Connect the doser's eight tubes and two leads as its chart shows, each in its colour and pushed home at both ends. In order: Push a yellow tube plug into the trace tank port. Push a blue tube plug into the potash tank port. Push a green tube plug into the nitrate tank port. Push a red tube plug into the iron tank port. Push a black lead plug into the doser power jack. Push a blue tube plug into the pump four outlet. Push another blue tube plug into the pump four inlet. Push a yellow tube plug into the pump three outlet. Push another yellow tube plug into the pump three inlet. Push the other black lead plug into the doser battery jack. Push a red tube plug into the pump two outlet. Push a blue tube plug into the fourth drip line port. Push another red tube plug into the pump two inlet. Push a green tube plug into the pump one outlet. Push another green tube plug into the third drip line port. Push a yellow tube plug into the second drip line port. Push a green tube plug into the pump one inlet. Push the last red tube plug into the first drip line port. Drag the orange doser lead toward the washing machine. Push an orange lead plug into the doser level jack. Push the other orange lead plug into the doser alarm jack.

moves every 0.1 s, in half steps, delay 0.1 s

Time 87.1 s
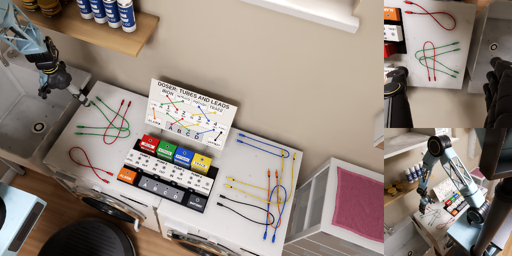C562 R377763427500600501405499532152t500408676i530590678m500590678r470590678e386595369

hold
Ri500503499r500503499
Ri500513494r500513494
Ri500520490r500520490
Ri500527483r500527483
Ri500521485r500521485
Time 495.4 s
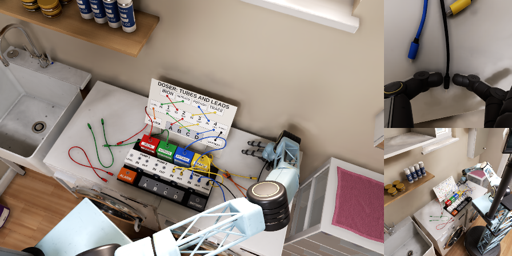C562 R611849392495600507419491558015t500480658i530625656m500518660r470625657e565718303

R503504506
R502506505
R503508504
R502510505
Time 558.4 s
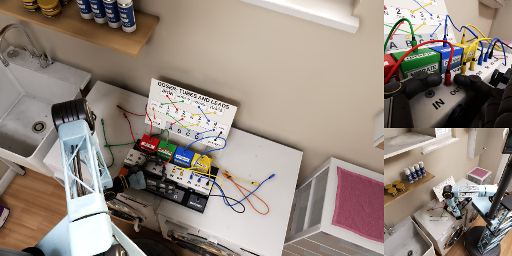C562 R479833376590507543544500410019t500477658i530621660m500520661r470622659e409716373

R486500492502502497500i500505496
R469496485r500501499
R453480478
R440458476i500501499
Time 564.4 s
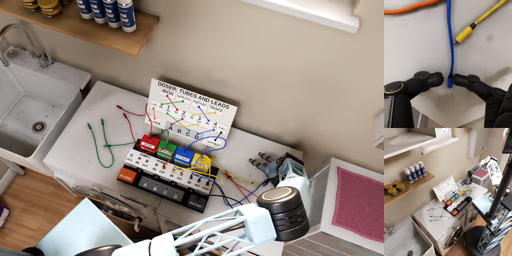C562 R612848369500599512445490583014t500480658i530625657m500518660r470625656e567697293

R500504512
R502506508499500502500
R503508506
R504508505
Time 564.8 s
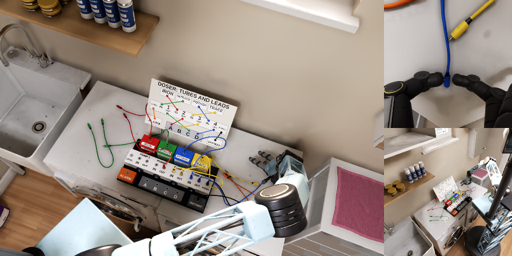C562 R612849371499599511445491583014t500480658i530625657m500518660r470625656e567700296

R504506505
R504506505
R504508505
R504510505
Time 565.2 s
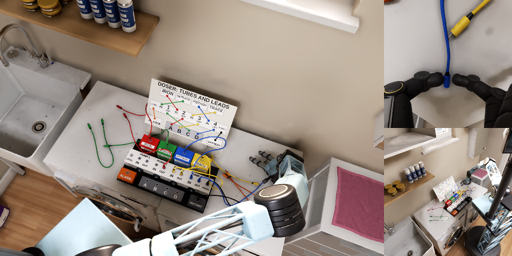C562 R613850372499599511445491583014t500480658i530625657m500518660r470625656e567702296

R498500499
Rt500498501
Rt500498501
hold
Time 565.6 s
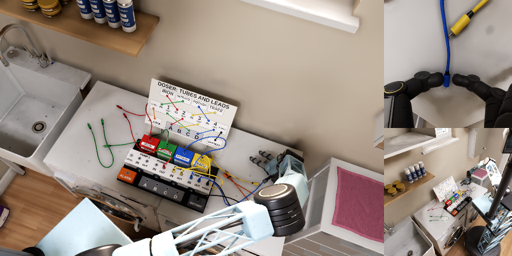C562 R614850373499599511445491583014t500481658i530625657m500518660r470625656e567702297

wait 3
R498500499t500501500m500499500
Rt500505500m500495500
hold
Rm500495500
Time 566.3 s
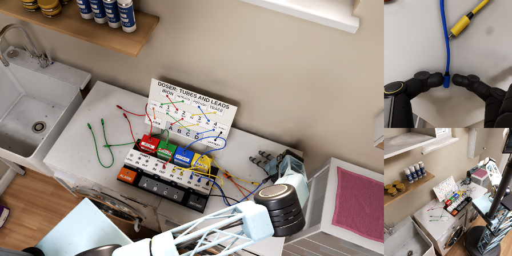C562 R613850372499599511445491583010t500482657i530625657m500515660r470625656e567701296

Rt500500501m500495500
Rt500501499i500498502m500495498r500498502
Ri500497503m500496497r500496504
Rt500504498m500495497r500495505
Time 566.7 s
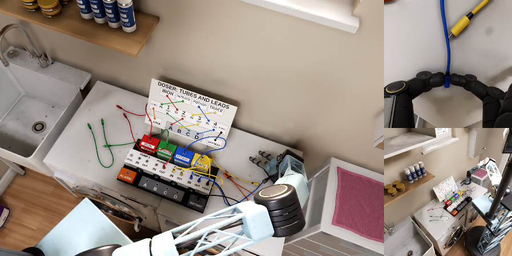C562 R613850372499599511445491583006t500483658i530624658m500512660r470624657e567701296

Ri500497502m500496498r500494505
R500496500r500497502
R500492500i500499501
R500486500i500497503r500499501
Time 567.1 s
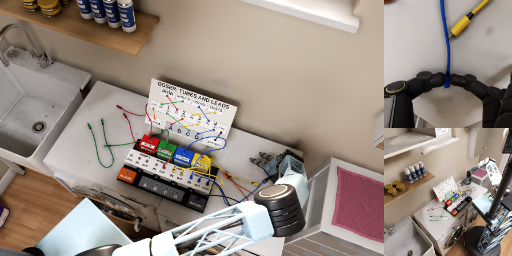C562 R613850372499599511445491583005t500484658i530620661m500512660r470618662e567701296

R500480500
R500478500i500499500
R500478500
R500486500
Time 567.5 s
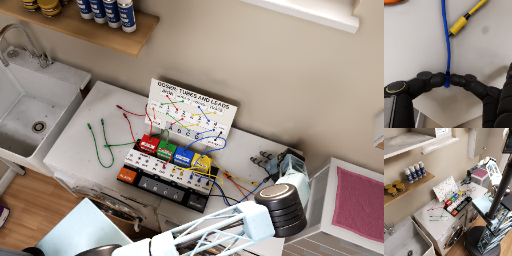C562 R613846372499599511445491583004t500485658i530618663m500512660r470618663e567698296

hold
hold
R501510498
R501518498499500502500
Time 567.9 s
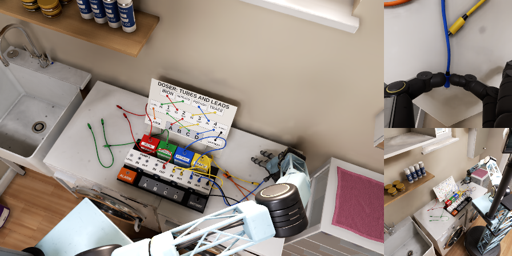C562 R613845372499599511445491583004t500485658i530614666m500512660r470617663e567698295

R500522500
R499520502
R500514500
R500510500t500502499i500505496
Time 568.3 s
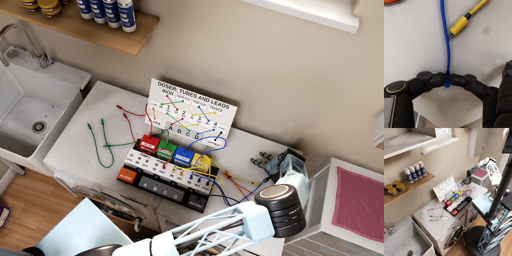C562 R613849372498599510445491583004t500485658i530614666m500512660r470617663e567702296

Rt500501500i500502499m500499500
Rt500499500i500501500m500501500
hold
Rt500498500i500499501m500501500
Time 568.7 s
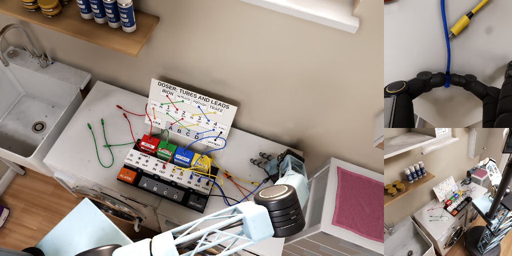C562 R614850372499599510445491583005t500484658i530615665m500513660r470617663e567702296

Rm500501500
Rt500497500m500503500
Rt500497500m500503500
Rt500498500i500502498m500503500r500501499
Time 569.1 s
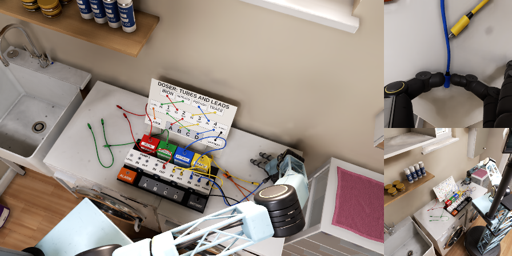C562 R613850372499599510445491583008t500482658i530614666m500514660r470617663e567702296

Ri500506495r500504496
Ri500508493r500506495
Ri500508494r500506495
R500498500t500502500i500506495m500498500r500504496
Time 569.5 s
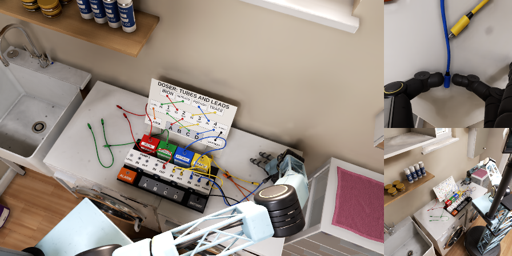C562 R613850372499599510445491583013t500481657i530620661m500517660r470622659e567702296

Rt500505500m500495500
hold
Rt500504500m500495500
Rt500499500m500498500
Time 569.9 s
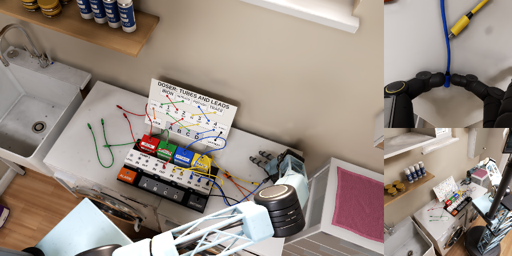C562 R613850372499599510445491583006t500484658i530625657m500513660r470624657e567702296

Rt500501499i500498501m500495497r500499501
Ri500497502r500498502
Rt500503498i500497503m500495497r500497503
Rt500504498i500495504r500497503
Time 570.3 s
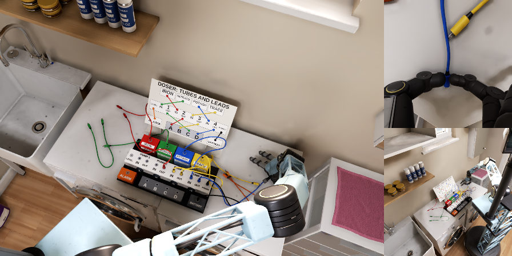C562 R613850372499599510445491583004t500484658i530622659m500512660r470623657e567702296

Ri500494505m500495497r500495504
Rm500494497r500494505
R500496500t500505498i500495503m500493497r500494505
R500492500t500505497i500496503m500492496r500494504
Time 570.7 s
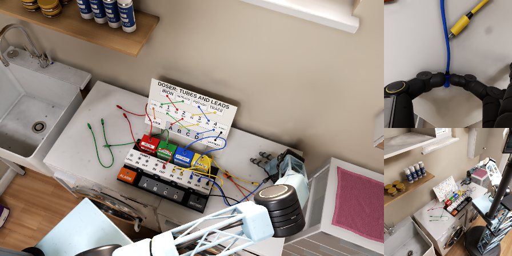C562 R613850372499599510445491583004t500484658i530617664m500512660r470617663e567702296

R500486500
R500482500t500507497i500497502m500490495r500496502
R500478500
R500476500t500508496i500497502m500489494r500498502
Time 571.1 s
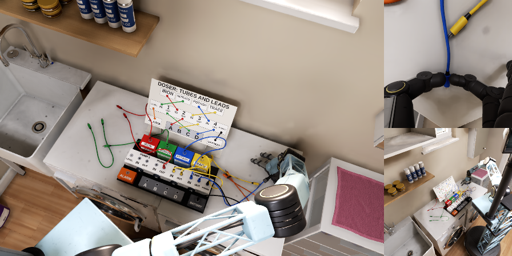C562 R613847372499599510445491583004t500484658i530613666m500512660r470612666e567700296

Ri500498502m500487493r500498502
hold
Rt500509495i500497502m500485492r500497502
hold
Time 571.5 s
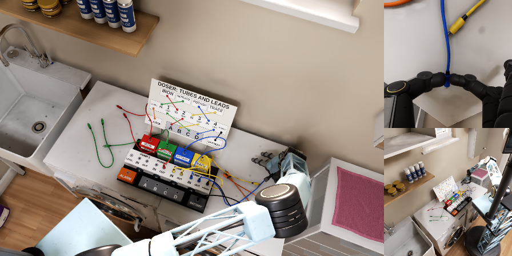C562 R613844372499599510445491583004t500485658i530610669m500512660r470609669e567697295

Rt500510494m500484491r500497502
R498484499500498500500t500511493i500498501m500483490r500497502
R498458499498492503500i500497502r500497502
R494434494495480509500i500496502m500482489r500497502
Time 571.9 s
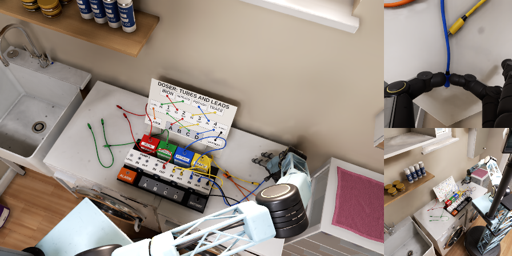C562 R613842372498599510444491583004t500485658i530607670m500512661r470606671e567697295

R486422488490466515500
R475420479483454518500t500512492i500497501m500481488r500497501
R464420473479446518500
R453426465476444519500t500513492i500498501m500479487r500497501
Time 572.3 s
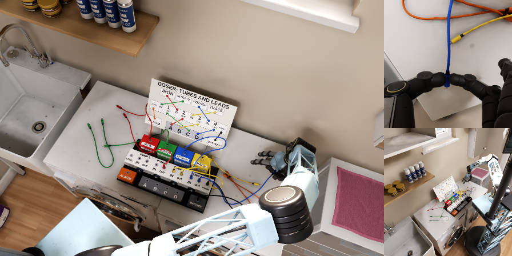C562 R609826369488599500425491566004t500485658i530602672m500512661r470602673e567690291

R441436458474444518500
R435446452472444514500t500514491i500497502m500478486r500497502
R429458447471444511500
R424466447470444509500t500515490i500497502m500477484r500497502
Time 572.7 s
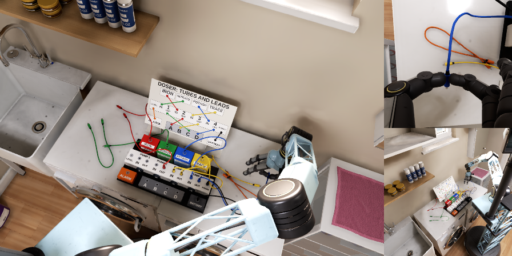C562 R597814359483596476406491532004t500485658i530600674m500512661r470600674e564682293

R421470445468444505500
R421472445467444502500t500516490i500497501m500476484r500497501
R419472444469444499500
R420472442468444496500
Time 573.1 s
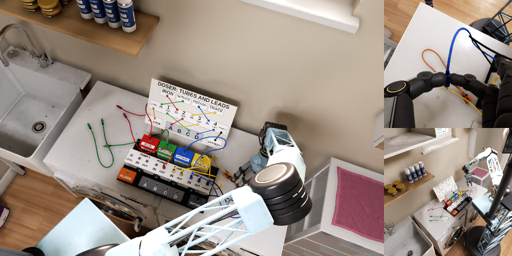C562 R582808347496588452400492494003t500485658i530597676m500512661r470596676e558670299

R417472443470444492500i500499501m500476483r500499500
R411478450471444491500
R404488458473444487500
R399498467472446484500
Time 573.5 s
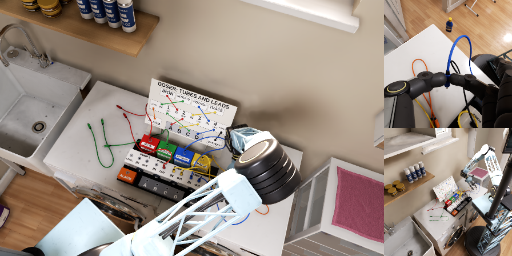C562 R565803335524576440410493456003t500485658i530596676m500512661r470595676e548658308

R396506477476446482500
R396510481477444480500
R396512481480444478500e432534606
R400514483483448477500e443556599
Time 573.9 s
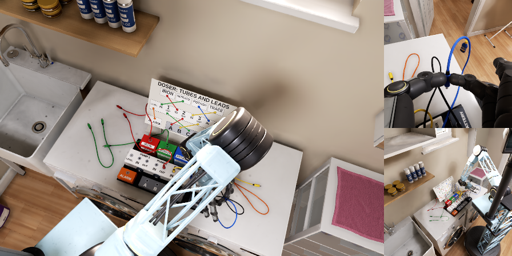C562 R544804330557561445434495425003t500485658i530595677m500512661r470595676e534656327

R406514484486450476500e436568602
R410514489488452477500e419576608
R415514501492454477500e406580608
R418514512495454476500e397586603
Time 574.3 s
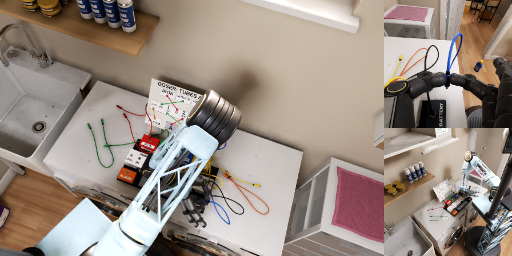C562 R525806328583545466464496407003t500485658i530595677m500512661r470595676e519668348

R427514521495454476500e391592593
R430516532497454476500
R430516539500454475500
R430516543503452474500
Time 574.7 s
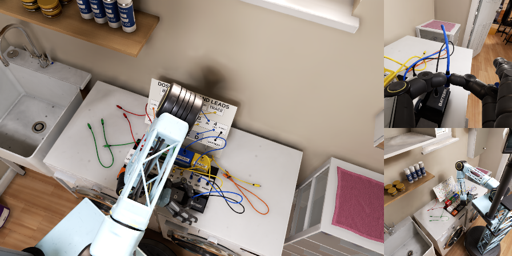C562 R508809336596528500501498400003t500485658i530595677m500512661r470595676e490692371

R430520543506450473500
R436534540507448474500
R447548534509450475500
R469568522508462482500
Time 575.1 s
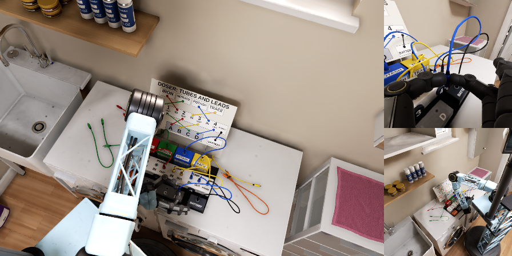C562 R496814344594512531532499405003t500485658i530595677m500512661r470595676e468708378

R494584510506476490500
R510578503503488495500e450582495
R512560502e441550495
R505534503e458520497
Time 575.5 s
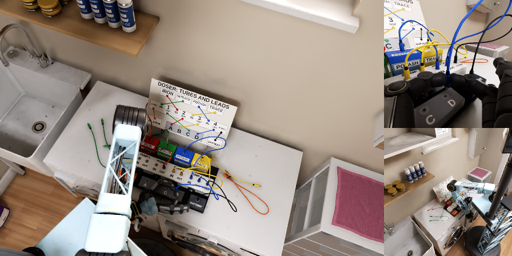C562 R495830347589503546546500411003t500485658i530595677m500512661r470595676e453732379

Re485504498
hold
R501500498
R500500500499500502500
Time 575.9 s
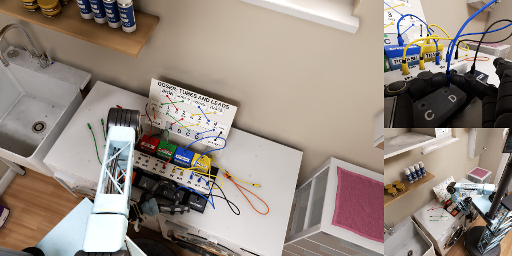C562 R495833347589503546546500411003t500485658i530595677m500512661r470595676e447735378

hold
hold
hold
hold
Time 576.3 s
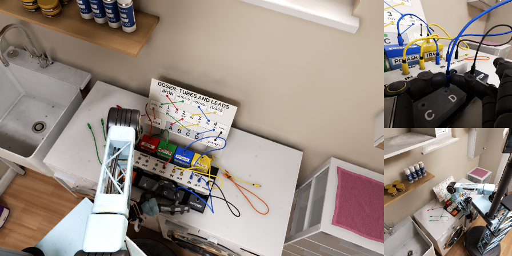C562 R495833347589504546546500411003t500485658i530595677m500512661r470595676e447734378

hold
hold
hold
hold
hold
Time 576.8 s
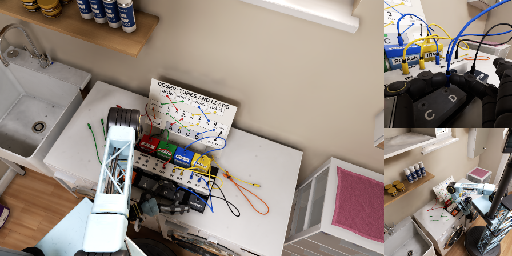C562 R495833347589504546546500411003t500485658i530595677m500512661r470595676e447734378

hold
R500502500501500498500e485506498
R501506503503500495500e471512498
R500508504503500495500e463514496
R501508503e465508497
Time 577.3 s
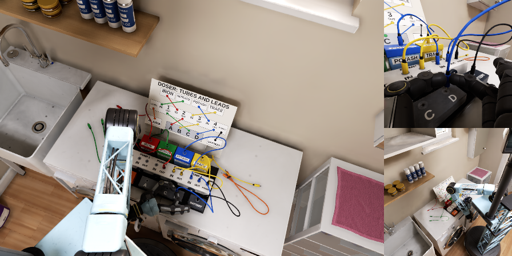C562 R495833347589502546546500411003t500485658i530595677m500512661r470595676e445736378

R502508501e468506496
R503508502e474504497
R503508502e472504496
R502510501e468504496
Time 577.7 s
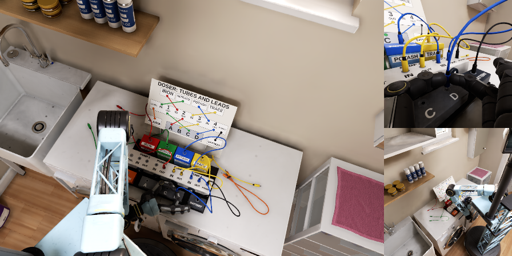C562 R495835348589501546546500411003t500485658i530595677m500512661r470595676e438737377

R498510499e464506494
R498510499e467508493
R498512499e467508493
R498512499e467508493
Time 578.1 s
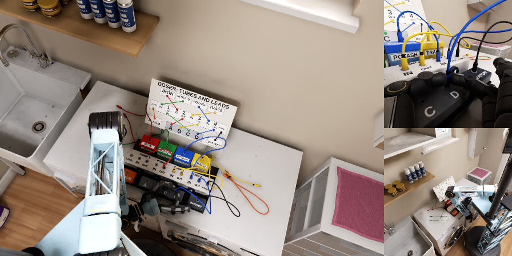C562 R496837348589500546546500411003t500486658i530595677m500512661r470595676e431738376

R498514499e465508492
R498514499e466510490
R498510499e474508493
hold
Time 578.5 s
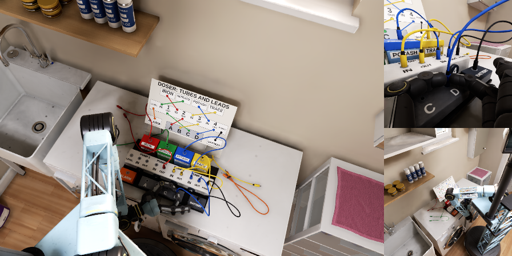C562 R496838348589500546546500411003t500486658i530595677m500512661r470595676e424739375

hold
hold
R500500500500500500500
hold
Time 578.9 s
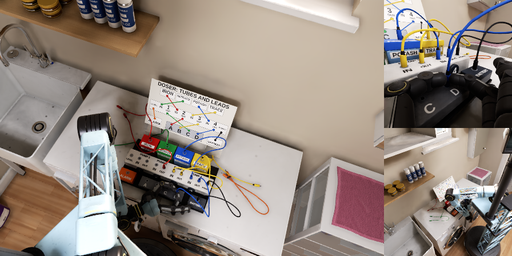C562 R496838348589500546546500411003t500486658i530595677m500512661r470595676e422739374

hold
hold
Rt500513491m500479486
Rt500506497m500490495
Rt500499500m500499500
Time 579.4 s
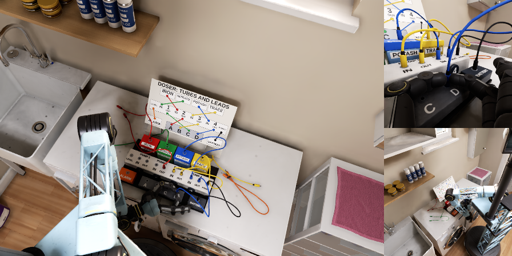C562 R496838348589500546546500411003t500486658i530595677m500512661r470595676e422739374

Rm500501500
Rt500499500
Rt500499500m500501500
Rt500497500i500502499m500503500r500502499
Rt500494500i500508496m500507500r500509496
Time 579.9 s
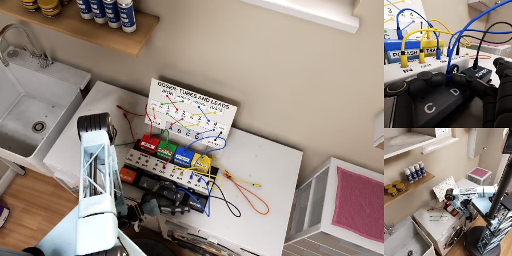C562 R495838348589500546546500411006t500484658i530595677m500513661r470595676e422739374

Rt500493500i500517490m500509499r500516492
Ri500517490m500505499r500517490
Rt500498499i500516489r500516489
Ri500513490r500514490
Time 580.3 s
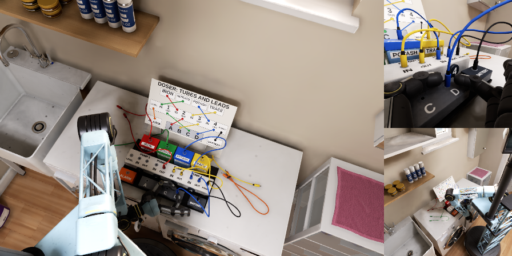C562 R496838348589500546546500411020t500478658i530612667m500521660r470611667e423739374

Ri500510492m500499500r500510492
Rr500506495
Ri500503497
R488500493i500501499e472500493
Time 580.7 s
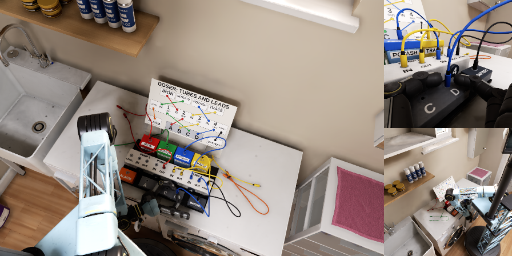C562 R496838348589500546546500411019t500478657i530624658m500520660r470621660e423739374

R471496486r500505496e438500484
R455476477e433484485
R448452474r500502498e451462493
R451420477500502504500
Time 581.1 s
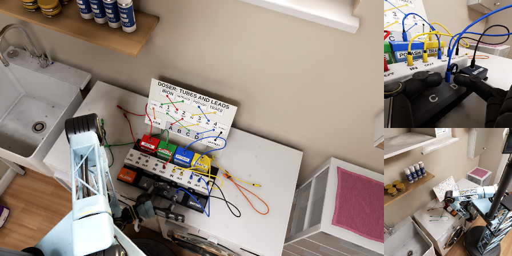C562 R487833344589501546546500411019t500478657i530624657m500520660r470625657e411736372

R455398486499502506500
R439416519495504509500
R419452556493504512500m500499500
R404480582494504515500m500498499
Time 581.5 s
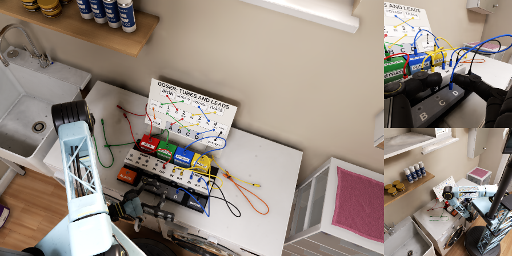C562 R474817347589509545545500411019t500478657i530624657m500520660r470625657e408711373

R400492589494504515500t500503499i500497503m500495498r500497503
R400496586494504515500t500502501i500501500m500499500r500500499
R400496586494504515500t500501500i500499500m500498499r500499500
R401496587494502515500t500500501i500501499m500501501r500501499
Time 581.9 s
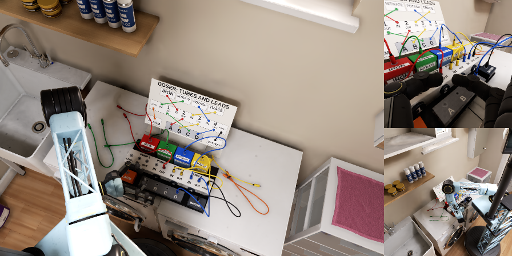C562 R456816363589519541542500409014t500479657i530624658m500517659r470623659e408697371

R400496589494502515500i500502498r500503497
R401498587493502517500i500505496r500503497
R400498586493502517500r500505496
R401496587493502517500i500502498r500503497
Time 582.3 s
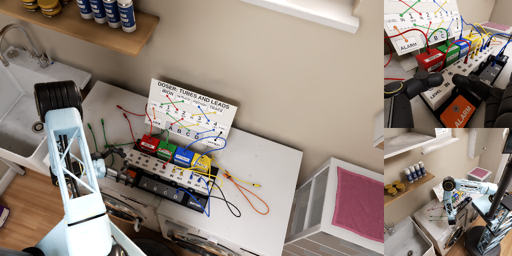C562 R434816381588530538539500408015t500479658i530624658m500517660r470620661e408686369

R401496587495502518500
R401496587496500516500r500505496
R401498587496500516500r500503497
R401498587495502518500
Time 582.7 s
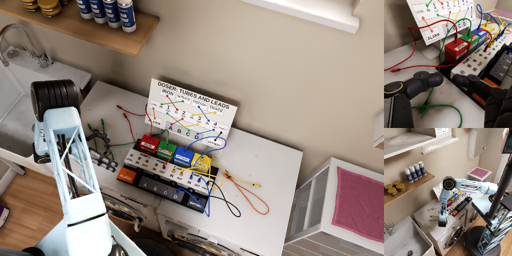C562 R413815399584541534537500407015t500479658i530625657m500517660r470621661e407683368

R400498586495502518500r500505496
R401498587495500518500r500505496
R401498584496500516500
R407498581496500516500r500503497
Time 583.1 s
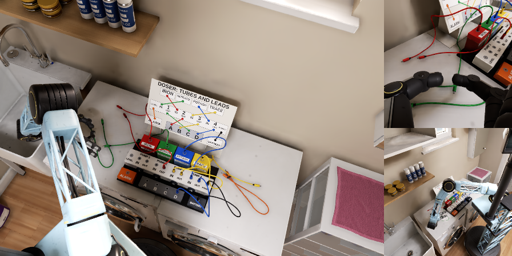C562 R392814417580553529535500406015t500479658i530625657m500517660r470623659e404688368

R416498572497500514500
R435500560498500512500
R450500545500500509500
R471500527
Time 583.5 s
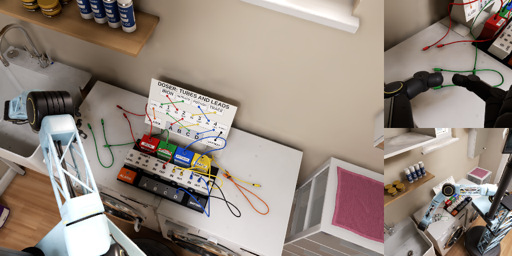C562 R374814432575561526533499405015t500479658i530625657m500517660r470625657e398698368

R488502509501498503500
R500502500
hold
hold
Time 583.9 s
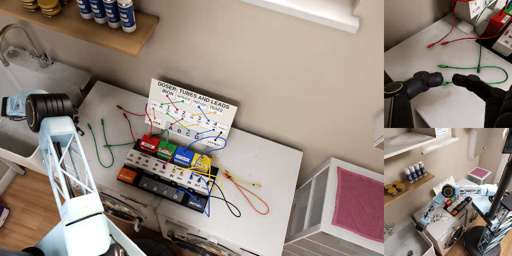C562 R373814433574562526533500406015t500479658i530625657m500517660r470625657e397699368

hold
R517506514496510507500
R535514528491522516500
R555524544488534525500
